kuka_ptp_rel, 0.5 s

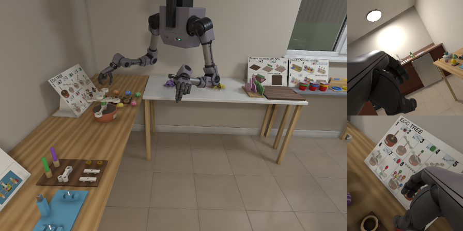R joints -15 23 115 4 -57 41, 435 -383 149, 17 11 -98, 91 -40 12, 46, tips 15 17 124, 23 77 125, 5 79 125, -11 40 65, -27 38 59. L joints -14 14 120 -46 -55 68, 452 421 295, 55 32 -77, -52 -59 -62, 41, tips 15 -19 124, 23 -75 126, 5 -74 125, -11 -40 66, -27 -38 59. Torso joints 622. Base. Camera 1168 1082 733, -63 -61 -48, -71 71 4

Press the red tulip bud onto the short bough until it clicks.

R: PTP_REL {A1 0.74, A2 10.78, A3 -8.13, A4 28.85, A5 13.56, A6 -25.20}
R: GRIP(51.0)
R: SET_thumb({thumb_x 0.0, thumb_y -0.1, thumb_z -0.4})
R: SET_index({index_x -0.3, index_y 0.9, index_z -0.5})
R: SET_middle({middle_x 0.0, middle_y 0.2, middle_z -0.5})
